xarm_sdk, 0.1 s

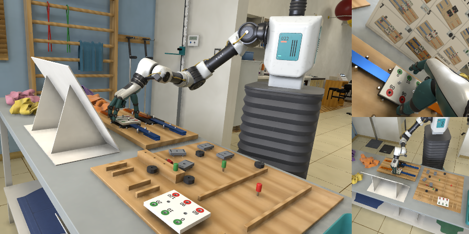R 491 -518 55, 2 -2 -100, 94 -35 3, 90, tips 15 -5 124, 24 101 126, 6 99 125, -10 40 65, -21 39 59. Base. Camera 1265 152 315, -85 -48 -24, -50 86 7
arm.set_servo_cartesian([490.5, -518.3, 54.6, 178.6, 0.5, 69.4])
arm.set_gripper_position(801)
arm.move_thumb(14.9, -5.4, 124.3)
arm.move_index(24.1, 100.7, 125.9)
arm.move_middle(6.5, 99.5, 125.5)
arm.move_ring(-9.7, 40.2, 65.2)
arm.move_little(-20.9, 39.0, 59.0)
base.move(0.0, 0.0, 0.0)

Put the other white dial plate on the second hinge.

arm.set_servo_cartesian([490.0, -517.5, 78.1, 178.6, 0.4, 69.5])
arm.set_gripper_position(809)
arm.move_thumb(14.8, -5.8, 124.6)
arm.move_index(24.0, 100.4, 125.8)
arm.move_middle(6.4, 99.3, 125.4)
arm.move_ring(-9.7, 40.0, 66.0)
arm.move_little(-20.7, 39.3, 59.8)
base.move(-0.2, 0.0, 0.0)
